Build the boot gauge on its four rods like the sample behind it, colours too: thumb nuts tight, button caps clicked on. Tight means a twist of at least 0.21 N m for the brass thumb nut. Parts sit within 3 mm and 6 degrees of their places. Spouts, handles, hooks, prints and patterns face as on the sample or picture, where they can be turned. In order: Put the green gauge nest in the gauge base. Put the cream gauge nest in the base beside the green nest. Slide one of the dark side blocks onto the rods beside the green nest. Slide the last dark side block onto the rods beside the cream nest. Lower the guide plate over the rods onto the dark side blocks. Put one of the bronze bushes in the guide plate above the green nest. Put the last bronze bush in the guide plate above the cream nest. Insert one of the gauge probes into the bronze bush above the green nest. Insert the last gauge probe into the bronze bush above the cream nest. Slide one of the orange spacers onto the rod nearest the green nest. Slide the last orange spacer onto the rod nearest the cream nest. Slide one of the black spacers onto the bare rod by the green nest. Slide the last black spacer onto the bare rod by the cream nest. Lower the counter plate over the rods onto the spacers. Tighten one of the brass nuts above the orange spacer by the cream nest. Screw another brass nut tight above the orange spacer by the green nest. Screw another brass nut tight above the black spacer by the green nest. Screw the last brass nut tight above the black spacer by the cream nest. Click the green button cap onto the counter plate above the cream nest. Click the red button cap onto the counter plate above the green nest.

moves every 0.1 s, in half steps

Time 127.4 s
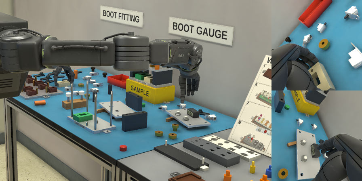C516 R540612619500600500522500598081t513490603i518589604m503590605r489590602l476588586e493560536 L417638753500600500415500447064t513499604i518423605m504422605r490421602l476420590e335565710

Lt500495500i500506500m500505500r500504500l500504502
Lt500495500i500506500m500505500r500504500l500504501
Lt500495500i500505500m500505500r500504500l500505501
L499498498t499500500i500501500m500505500r500504500l500504500
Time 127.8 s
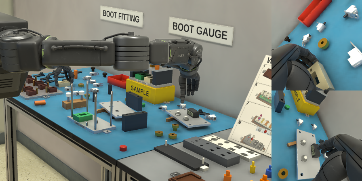C516 R540612619500600501522500598081t513490603i518589604m503590605r489590602l476588586e493560536 L417639753500600500415500447054t513495604i518428605m504428606r490426602l477429593e335565710

Lt500499500m499500500r500505500l500503499
Lt500492500i500504500m500501499r500507500l500502499
Lt501485499i500507500m500502499
L499494498t501482499i500508500m500504499r500501500
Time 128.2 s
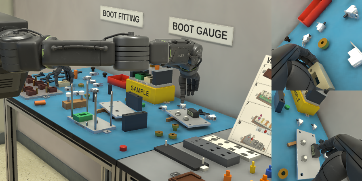C516 R540612619500600500522500598081t513490603i518589604m503590605r489590602l476588586e493560536 L417639753500600500415500447053t513494604i517429605m503428605r490430603l477432592e335565710

L499490498t500483499r500501499
L500476496t500483499i500509500m500505500l500501500
L501462490
L510442466
